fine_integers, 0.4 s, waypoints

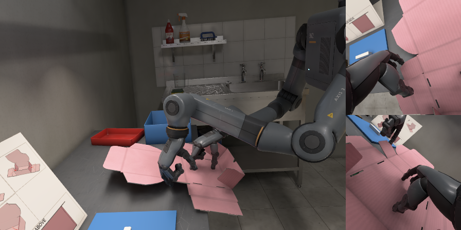R 509 -36 20, 21 13 -97, 88 40 24, 52, tips 17 0 124, 28 92 125, 6 44 75, -13 40 66. L 563 157 77, -43 -21 -88, -79 -38 48, 47, tips 17 -3 123, 27 -90 125, 6 -44 75, -13 -41 67. Base. Camera 475 931 469, 13 -96 -25, -99 -11 -7
50894,-3572,1987,16249,25397,3398,5172,1668,-34,12357,2767,9167,12478,560,4409,7480,-1311,4026,6647,56315,15729,7699,22816,-14316,-3704,4676,1685,-349,12338,2747,-8970,12509,560,-4382,7484,-1313,-4055,6668,0,0,0

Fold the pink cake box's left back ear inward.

51250,-3677,1891,16268,26579,1022,5249,1618,-110,12359,2740,9189,12474,560,4408,7488,-1316,4027,6720,56711,14203,8273,22459,-16130,-3590,4628,1682,-387,12325,2709,-8879,12452,560,-4383,7495,-1315,-4055,6678,-2,0,-4
